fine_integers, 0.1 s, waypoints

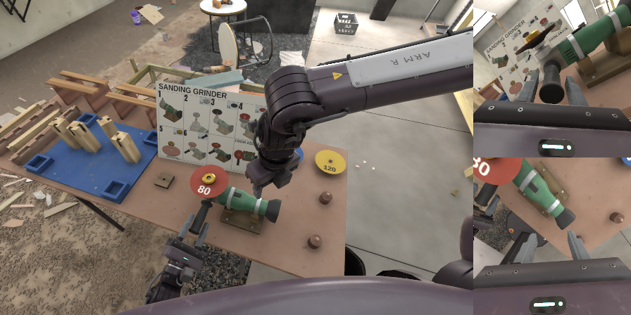R 371 -132 249, 0 -1 -100, 37 -93 1, 52. L 373 66 86, 88 -47 1, -36 -69 -63, 46. Base. Camera 127 -12 723, 59 -10 -80, -16 -99 0
37061,-13171,24925,30792,5946,20,5220,37262,6590,8574,-17694,11717,-21285,4566,0,0,0

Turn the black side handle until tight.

37008,-13161,24948,30790,6018,18,5220,37269,6571,8603,-26140,3622,-24888,4566,17,-38,0
